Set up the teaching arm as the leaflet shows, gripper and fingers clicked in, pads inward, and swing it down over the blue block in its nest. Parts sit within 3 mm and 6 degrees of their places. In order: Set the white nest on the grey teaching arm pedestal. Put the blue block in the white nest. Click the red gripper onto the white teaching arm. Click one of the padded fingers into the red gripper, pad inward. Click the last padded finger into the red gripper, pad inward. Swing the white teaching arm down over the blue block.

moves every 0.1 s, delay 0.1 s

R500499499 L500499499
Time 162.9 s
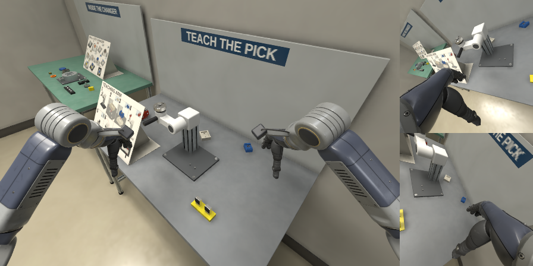C538 R549602349500600500503500600096t515488623i521606624m504606625r487607622l472604602e601594283 L436603351500600500497500400096t515512623i521394624m504394625r487393622l472396602e392600281 E502538

R500497499 L500497499
R500492499e500493500 L500492499e500492501
R500485499e500485499 L500485499e500485500
R500479498e500480500 L500478499e501480501
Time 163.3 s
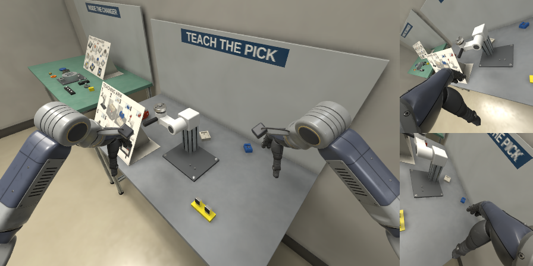C539 R549602349500600500503500600096t515488623i521606624m504606625r487607622l472604602e601594283 L436603351500600500497500400096t515512623i521394624m504394625r487393622l472396602e391599281 E502538

R500474498e499477502 L500474498e500477503
R500474499e499477502 L500475498e500477503
R500479499e500479501 L500479499e500479501
R500481499e500481500 L500481499e500481501
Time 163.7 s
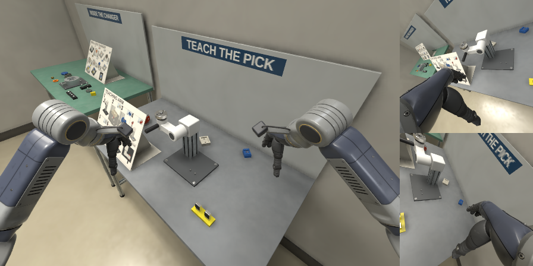C538 R549600349500600500503500600096t515488623i521606624m504606625r487607622l472604602e601594284 L436602351500600500497500400096t515512623i521394624m504394625r487393622l472396602e391600282 E502538

R501480499e500481500 L500481499e500481501
R500480499e499481500 L501480499e501481501
R500479499e499480500 L501479499e501480501
R500479499e500480500 L500479499e500479500
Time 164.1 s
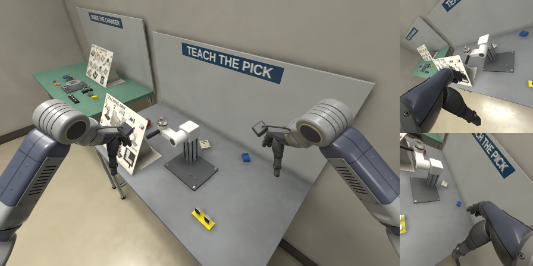C538 R549600349500600500503500600096t515488623i521606624m504606625r487607622l472604602e601594284 L436602351500600500497500400096t515512623i521394624m504394625r487393622l472396602e391600282 E502538

R500480499e500480500 L500479499e500480500
R500483499e500482499 L500483499e501482499
R500489499e500487497 L500489498e501487497
hold
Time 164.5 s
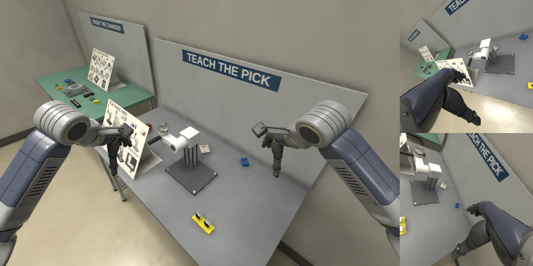C538 R549602349500600500503500600096t515488623i521606624m504606625r487607622l472604602e601594283 L436603351500600499497499400096t515512623i521394624m504394625r487393622l472396602e392600281 E502538

hold
hold
hold
hold
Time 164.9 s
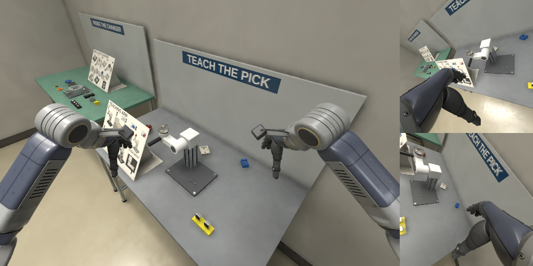C538 R549602349500600500503500600096t515488623i521606624m504606625r487607622l472604602e601594283 L436604351500600500497500400096t515512623i521394624m504394625r487393622l472396602e392600281 E502538

B501502499
B503510496
B507523490
B511536484
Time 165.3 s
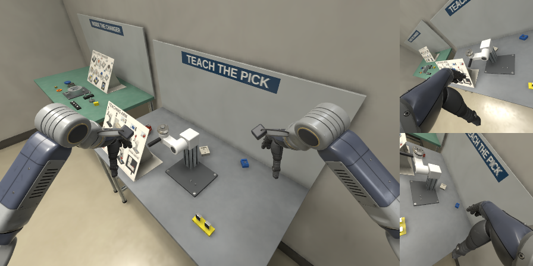C538 R549602350499600500503500600096t515488623i521606624m504606625r487607622l472604602e598594284 L436603352499600500497500400096t515512623i521394624m504394625r487393622l472396602e389600282 E502538

B515546479
B517552477
L498500500 B517553476
R502499498 B516551477
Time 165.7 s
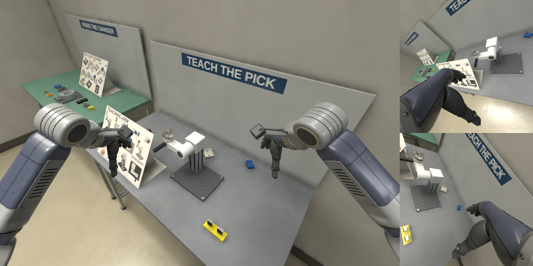C539 R549602349500600500503500600096t515488623i521606624m504606625r487607622l472604602e602594283 L436604352500600499497499400096t515512623i521394624m504394625r487393622l472396602e393600281 E502538

B515544480
B511534484
B507521490
B503508496
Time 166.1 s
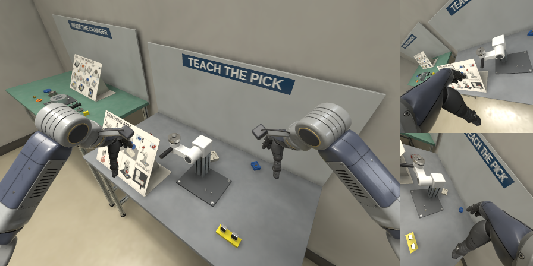C539 R550602349500600500503500600096t515488623i521606624m504606625r487607622l472604602e603594282 L437604351500600499497499400096t515512623i521394624m504394625r487393622l472396602e394600281 E502538

B504503498
B509506495
B517512491
B524517488
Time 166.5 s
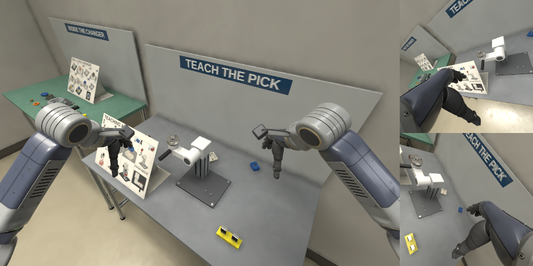C538 R549602350499600500503500600096t515488623i521606624m504606625r487607622l472604602e600594284 L436603352499600500497500400096t515512623i521394624m504394625r487393622l472396602e390600282 E502538

B531522485
B537525482
B541528479
B545530477
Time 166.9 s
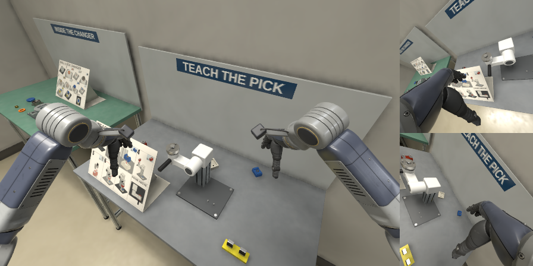C538 R549602350500600500503500600096t515488623i521606624m504606625r487607622l472604602e602594282 L436604352500600500497500400096t515512623i521394624m504394625r487393622l472396602e393600278 E502538

B549533475
B552535473
B554536472
B555537473
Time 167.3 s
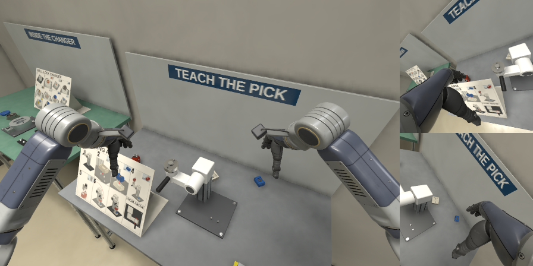C538 R549602349500600500503500600096t515488623i521606624m504606625r487607622l472604602e601594284 L436603352500600500497500400096t515512623i521394624m504394625r487393622l472396602e392600282 E502538

B555537473
B554536472
B552535473
B550533475
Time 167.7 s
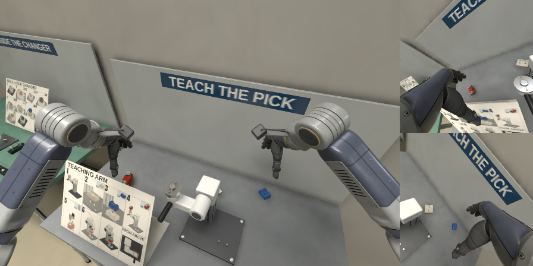C539 R549602349500600500503500600096t515488623i521606624m504606625r487607622l472604602e601594283 L436604351500600500497500400096t515512623i521394624m504394625r487393622l472396602e392600281 E502538

B547531477
B542529478
B537525481
B531521484
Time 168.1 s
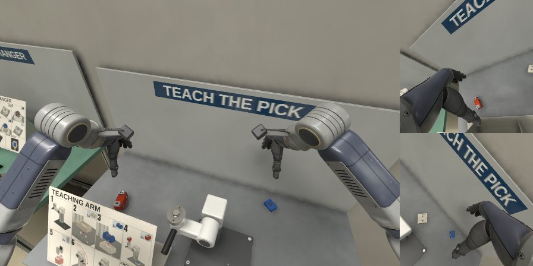C539 R549602349500600500503500600096t515488623i521606624m504606625r487607622l472604602e602594282 L436604351500600499497499400096t515512623i521394624m504394625r487393622l472396602e392600280 E502538

B525518487
B519514490
B513508494
B506503497
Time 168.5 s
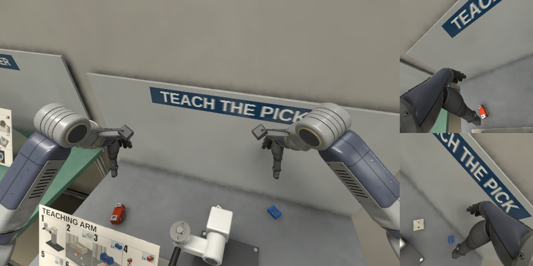C539 R550602348500600500503500600096t515488623i521606624m504606625r487607622l472604602e602594282 L436604351500600499497499400096t515512623i521394624m504394625r487393622l472396602e392600279 E502538

hold
hold
hold
hold
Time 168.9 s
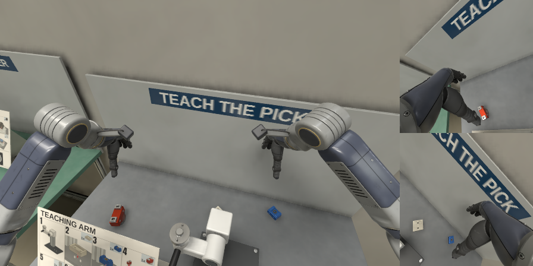C538 R549602349500600500503500600096t515488623i521606624m504606625r487607622l472604602e601594284 L436603351500600500497500400096t515512623i521394624m504394625r487393622l472396602e391600282 E502538

hold
E500505
E498525
E495551
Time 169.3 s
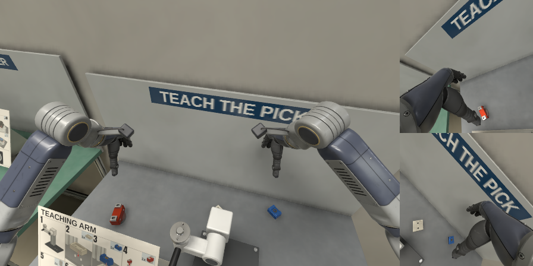C540 R549602349500600500503500600096t515488623i521606624m504606625r487607622l472604602e601593284 L436603352500600499497499400096t515512623i521394624m504394625r487393622l472396602e392599281 E502540

E493568
E493565
E496543
hold
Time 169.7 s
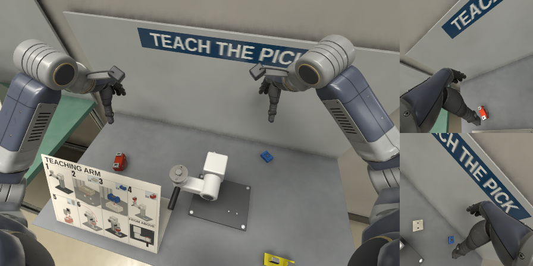C555 R546597355500600500500500600096t515488623i521606624m504606625r487607622l472604602e599589291 L433598353500600500500500400096t515512623i521394624m504394625r487393622l472396602e390594282 E500555

hold
hold
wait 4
Rr500498500
Ri501500500m501500500r500475500l501490505
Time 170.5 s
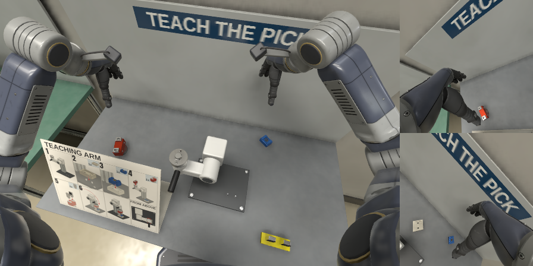C557 R545596355500600500500500600096t515488623i521606624m504606625r487607622l472604602e599588291 L432598354500600500500500400096t515512623i521394624m504394625r487393622l472396602e390594282 E500557

Ri502500500m502500500r501445484l504460505
Rr502440459l507438484
Ri502500500r503461446l506447457
Rr502486464l503474456
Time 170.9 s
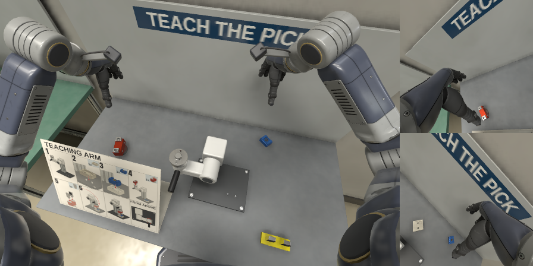C557 R545596355500600500500500600096t515488623i523605624m506606625r489541584l478542589e599588291 L432597354500600500500500400096t515512623i521394624m504394625r487393622l472396602e390594282 E500557

Rr501498487l500497472
Rr500500498l500500493
R500501499t500505501i500492501m500495500r500501496l500501496
R498505499500499501500t500511501m500489500
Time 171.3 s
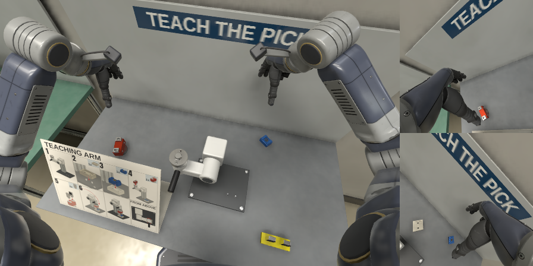C557 R545596355500600500500500600096t515489623i524603625m506605625r490540569l478538562e599588291 L432597354500600500500500400096t515512623i521394624m504394625r487393622l472396602e390594282 E500557

R496512499500497501500t500508501i500493501r500500497
R492522500500494502500t500506500i500496500m500495500
R488531501500492504500t500504501
R486539502500490505500t500511501i500494500m500496500r500500498l501500498
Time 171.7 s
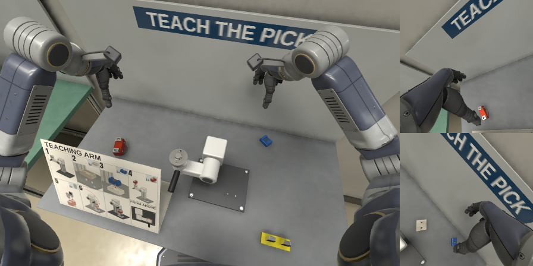C557 R542606356496600499492501600082t515499624i524595626m506596625r490540566l478539560e598595287 L432597354500600500500500400096t515512623i521394624m504394625r487393622l472396602e390594282 E500557

R484545503500489505500t500501500i500500499m500499500r499500500l501500500e493525481
R483548503500488505500t500498499i500501500r500500501e492522482
R482548503499488505500r500500501l500500501e490521484
R482547503499488505500e488519487
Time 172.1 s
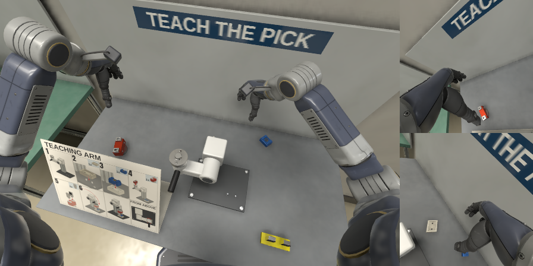C557 R535624357490599497476501597079t515501624i524595625m506595625r490540566l479539560e595604281 L432598354500600500500500400096t515512623i521394624m504394625r487393622l472396602e390594282 E500557

R482547503499488505500t500499500e488516490
R483548503499488505500e489513494
R482548503498488505500e489510499
R482548503498488505500e487507504
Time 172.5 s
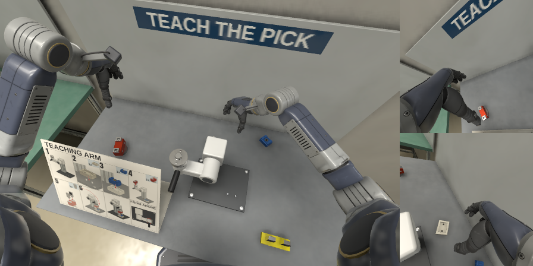C557 R527646359484598492458501591081t515499624i524595626m506595625r490540566l479539560e590611276 L432598354500600500500500400096t515512623i521394624m504394625r487393622l472396602e390594282 E500557

R483547503498488505500e486505507
R483547504498489505500e484504512
R483546504498489504500e482502516
R485540503498490504500e481501517
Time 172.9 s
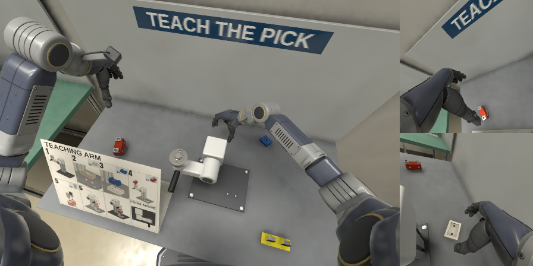C557 R517670361479596483440501580081t515499624i524595626m506595625r490540566l479539560e582613281 L432597354500600500500500400096t515512623i521394624m504394625r487393622l472396602e390594282 E500557

R488532502499492503500e481500515
R491522502500495502500e485499512
R494513500500497502500
R498505499500498501500
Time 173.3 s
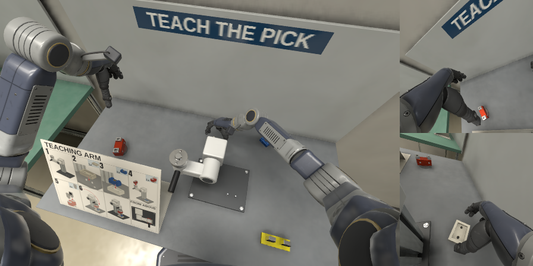C557 R513681361477595480433500575081t515499624i524595626m506595625r490540566l479539560e577613285 L432598354500600500500500400096t515512623i521394624m504394625r487393622l472396602e390594282 E500557

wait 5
R501499499
hold
hold
R501500498
R501505498
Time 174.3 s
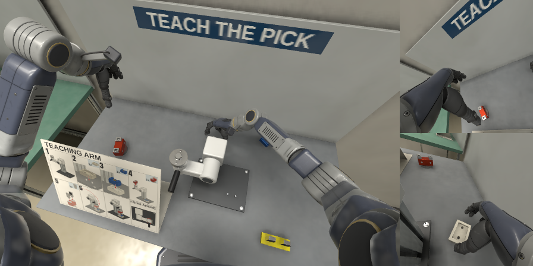C557 R513681361477595479433500574081t515499624i524595626m506595625r490540566l479539560e576613286 L432598354500600500500500400096t515512623i521394624m504394625r487393622l472396602e390594282 E500557

R500512499
R500518499
R501521498
R501516499
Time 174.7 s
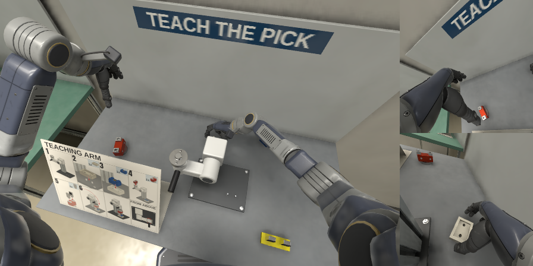C557 R513688361477595479432500574081t515499624i524595626m506595625r490540566l479539560e573614287 L432598354500600500500500400096t515512623i521394624m504394625r487393622l472396602e390594282 E500557

R501509499
hold
R500500498
hold
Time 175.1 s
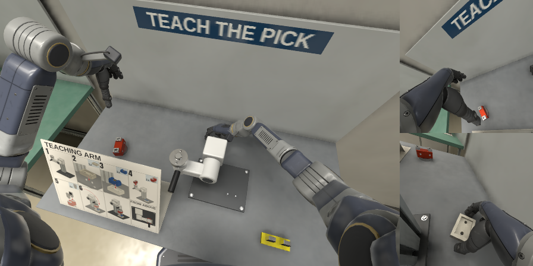C557 R514691361477595479433500574081t515499624i524595626m506595625r490540566l479539560e571615287 L432598354500600500500500400096t515512623i521394624m504394625r487393622l472396602e390594282 E500557

hold
Rt500505500i500496500m501496500
Rt500513500i500488500m501488500
Rm500488500
Rt500511500i500489500m500488500
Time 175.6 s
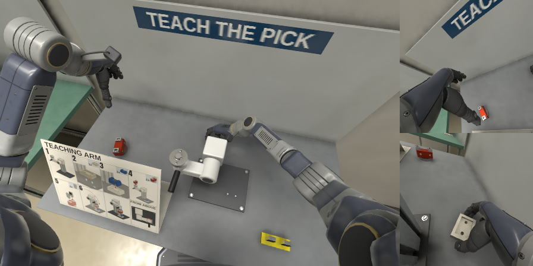C557 R513692361477595479433500574066t515507624i524587626m507588625r490540566l479539560e571615287 L432598354500600500500500400096t515512623i521394624m504394625r487393622l472396602e390594282 E500557

Rt500502500i500501500m500501500
Rt501510500i499498500m500498499r500500498l500500498
Rt501518499i499495500m500495499r500500497l501500497
Rt501519498i499492499m500492498r500500497
Rt501520497i500488499m500488498r500500497l501501497
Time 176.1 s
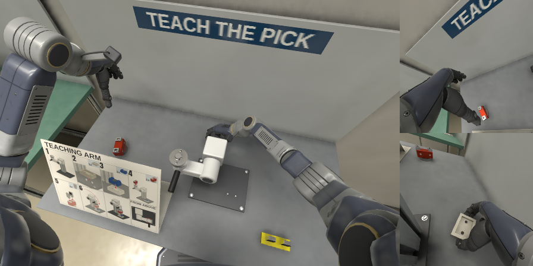C557 R513692361477595479433500574060t515511625i523585626m507585625r490540564l479539558e571615287 L432598354500600500500500400096t515512623i521394624m504394625r487393622l472396602e390594282 E500557

Rr500500497
Rt501520497r500500497l500500498
Rr500500497l500500498
hold
R500498499r500501497l500501498
R500493499
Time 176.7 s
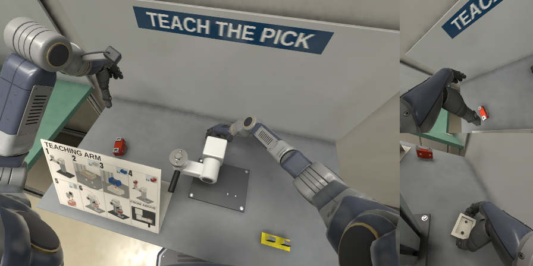C557 R513692361477595479433500574059t515511624i524584625m507584625r490540560l479540554e571615287 L432598354500600500500500400096t515512623i521394624m504394625r487393622l472396602e390594282 E500557

R501487499
R504487498500499500500r500501498l500501498
R507489496499498500500
R514488490500495500500
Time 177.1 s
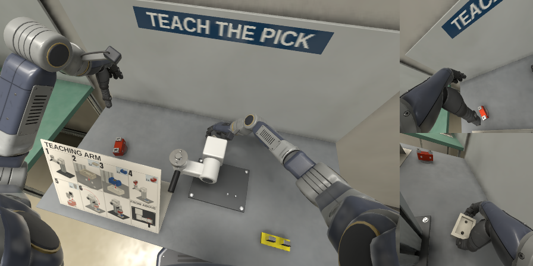C557 R514687361478595479432500573059t515511624i524584625m507584625r490541557l478541552e574615286 L432598354500600500500500400096t515512623i521394624m504394625r487393622l472396602e390594282 E500557

R522487483500491500500r499502499
R529489474500489500500e520501484
R532492465500488500500e521503477
R531496458499488500500e517507469
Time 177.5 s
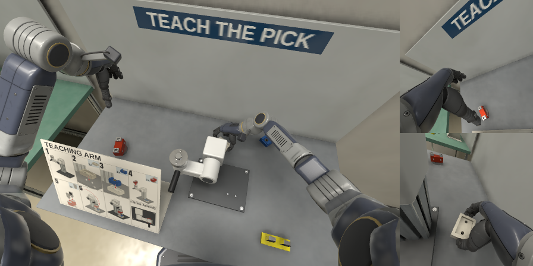C557 R525682352481595477423500563059t515511624i524584625m507584625r490543556l478542551e582616277 L432598354500600500500500400096t515512623i521394624m504394625r487393622l472396602e390594282 E500557

R527498454499490500500e512509464
R522501450499491500500e507510459
R515502448499491500500e502511457
R506502447499490500500e496510459
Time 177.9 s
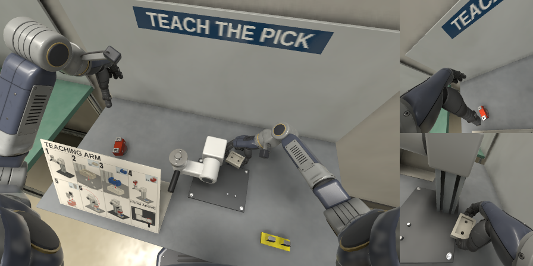C557 R536682331485595474414500551059t515511624i524584625m507584625r490543556l478542551e585621258 L432598354500600500500500400096t515512623i521394624m504394625r487393622l472396602e390594282 E500557

R497501447499489500500e492508462
R488500452499487500500e491506470
R481500458499487500500e494504479
R481502467499489500500
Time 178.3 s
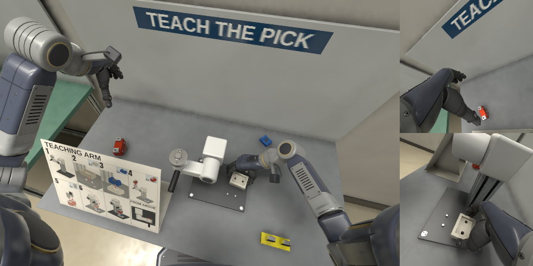C557 R534683310489595472407500536059t515511624i524584625m507584625r490543556l478542551e581624244 L432598354500600500500500400096t515512623i521394624m504394625r487393622l472396602e390594283 E500557

R484503477499491500500
R490503487500494500500
R496503495
R499501498
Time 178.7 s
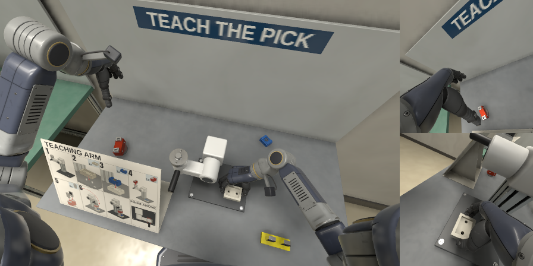C557 R528684302493595471403501525059t515511624i524584625m507584625r490543556l478542551e581624242 L432597354500600500500500400096t515512623i521394624m504394625r487393622l472396602e390594282 E500557

hold
hold
hold
R501501499
R501504499499500499500
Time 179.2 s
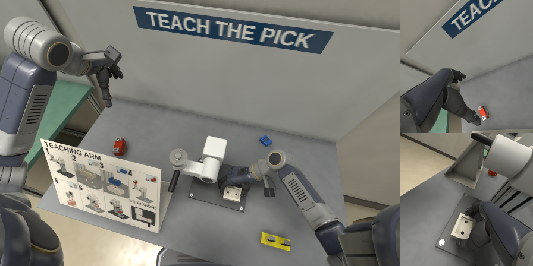C557 R528684302493595470403500525059t515511624i524584625m507584625r490543556l478542551e581624242 L432597354500600500500500400096t515512623i521394624m504394625r487393622l472396602e390594282 E500557

R500505499
R500504499
R500504499
R500505499
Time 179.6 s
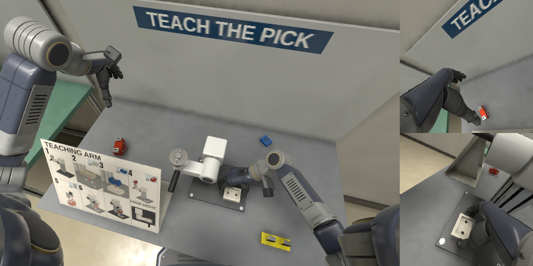C557 R528687302494595470403502525059t515511624i524584625m507584625r490543556l478542551e581624242 L432597354500600500500500400096t515512623i521394624m504394625r487393622l472396602e390594282 E500557

R500505499
R500504499
R500503499
hold
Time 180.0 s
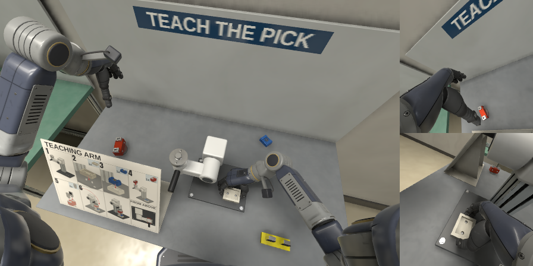C557 R528689302493595470403501525059t515510624i524584625m507584625r490543556l478542551e580624243 L432597354500600500500500400096t515512623i521394624m504394625r487393622l472396602e390594282 E500557

hold
Rt501516499i499492500m499492500
R500500499t500505500i500497500m500497500
R500499499t500499500i500501500m500501500
Rt500498500i500502500m500502500
R501499499t500497500i500504500m500504500
R501498499t500497500i500504500m500504500
Rt500493500i500507500m500507500r500498504l500499504
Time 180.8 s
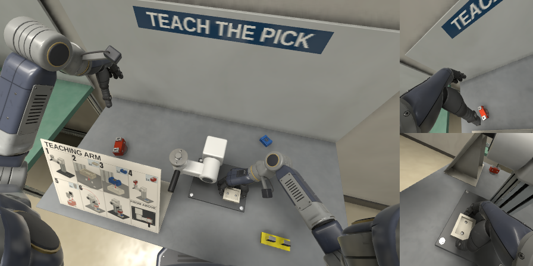C557 R528688302494595470403501525065t515507624i524587625m507587625r490543556l478542551e580624243 L432597354500600500500500400096t515512623i521394624m504394625r487393622l472396602e390594282 E500557

Rm499505500r500499504l500499503
Rr500498507l501498506
Rr500500504l500499503
R500499499r500500504l500500503
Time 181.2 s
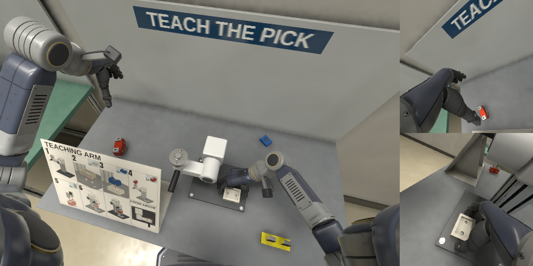C557 R528688302494595470403502525077t515501624i524593625m506593625r490541561l478540556e580624243 L432597354500600500500500400096t515512623i521394624m504394625r487393622l472396602e390594282 E500557

R500495499r500500502l500500502
R500490499r500500502
R502489501501501500500
R505491504501503500500r500500501l501500501
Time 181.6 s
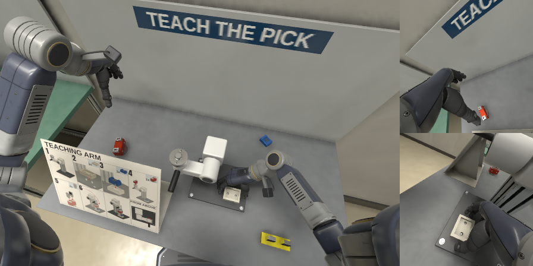C557 R528685302494595470403501525078t515500624i524593625m506593625r490541564l478539558e581624242 L432597354500600500500500400096t515512623i521394624m504394625r487393622l472396602e390594282 E500557

R511490512502506499500r500499501
R518488521504508499500t500504500i499495500m500496500r500499501
R525489530505511499500t500505500m500495500
R529492536506514498500t500505500i500495500m500495500
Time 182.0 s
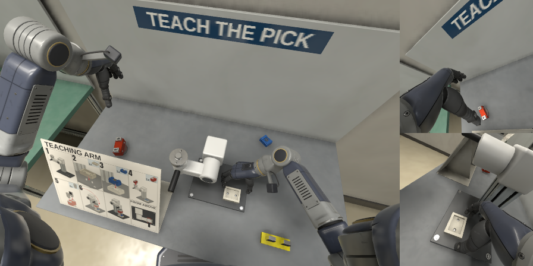C557 R534681310492596475406501535074t515502624i524591625m506591625r490540566l479539559e582623243 L432597354500600500500500400096t515512623i521394624m504394625r487393622l472396602e390594283 E500557

R531495540506515497500i500499500m500499500
R532498541506515497500t500509500i500495500m500496500r500500499l500500499
R531500542506514497500t500503500i500498500m500498500r500500501l500499500
R531502542505513496500t500509500i500495500m500495500r500500498l500500499
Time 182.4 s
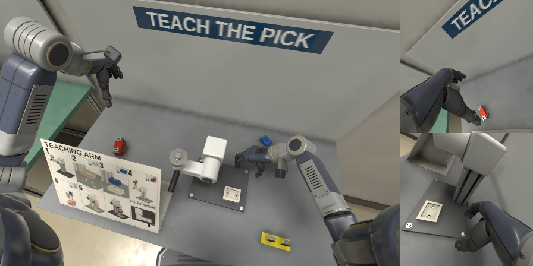C557 R548679328491598485417501555062t515509624i524586625m506587625r490540565l479539559e585622249 L432597354500600500500500400096t515512623i521394624m504394625r487393622l472396602e390594282 E500557

R531502542505513496500t500497500i500502500m500501500r500500501l500500501e512490524
R531502543505514496500i500502500e511489524
R531502543505513496500e509489526
R530501541505513496500e506489526
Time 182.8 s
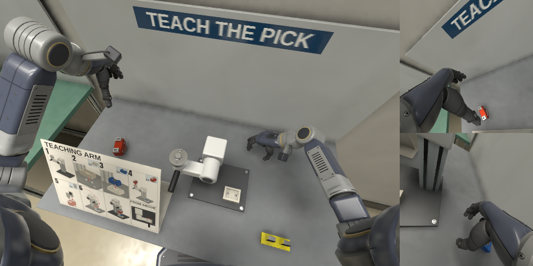C557 R562680348494600493430501571063t515508624i524586625m506586625r490540566l478539559e590617261 L432598354500600500500500400096t515512623i521394624m504394625r487393622l472396602e390594282 E500557

R527499537505512496500e504490524
R522499531504510496500e503491521
R516500521503507497500
R511499513502504498500
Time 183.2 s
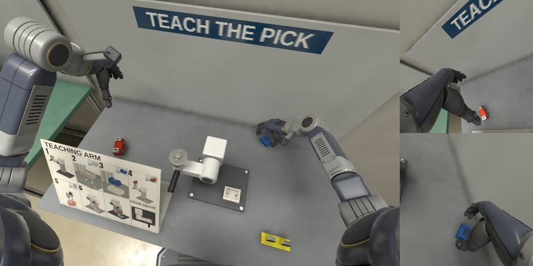C557 R573680364499600499442500582064t515507624i524587625m506587625r490540566l478539560e591613270 L432597354500600500500500400096t515512623i521394624m504394625r487393622l472396602e390594282 E500557

R505499506501502499500
hold
hold
hold
